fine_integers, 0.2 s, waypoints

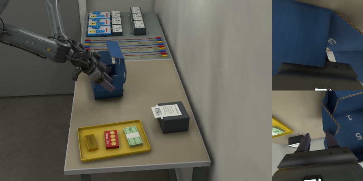R 275 -195 120, 61 14 -78, -12 99 9, 52. L 273 82 36, 76 7 -65, -10 99 -1, 7. Base. Camera 254 -1438 913, 9 83 -56, 99 -11 0
27519,-19546,12027,-1062,24723,1608,5171,27254,8226,3579,-1185,22771,442,677,0,0,0

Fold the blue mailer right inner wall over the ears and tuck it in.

26922,-15367,12581,-1333,24793,516,5181,27046,8311,2890,-1135,22697,529,536,-4,-3,0
